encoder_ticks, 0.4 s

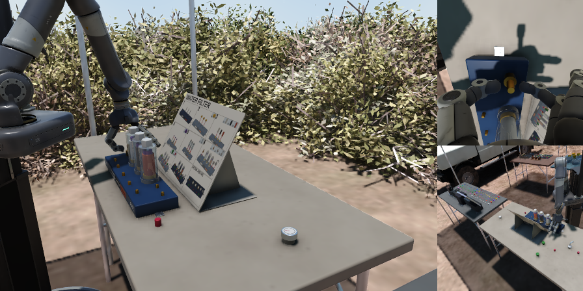R joints -58 27 8 132 -21 22 32, 234 363 69, 4 3 -100, 75 66 5, 34, tips 0 -30 157, 30 120 161, 0 28 160, -30 115 165. Torso joints 853. Base. Camera 944 -846 518, -25 92 -31, 97 26 -2
1384,2354,2134,3550,1814,2299,2413,34,0,-30,157,30,120,161,0,28,160,-30,115,165,853,0,0,2048

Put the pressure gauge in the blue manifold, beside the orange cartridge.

1388,2343,2139,3552,1816,2309,2407,48,0,-37,158,30,126,156,0,35,161,-30,124,157,853,0,0,2048
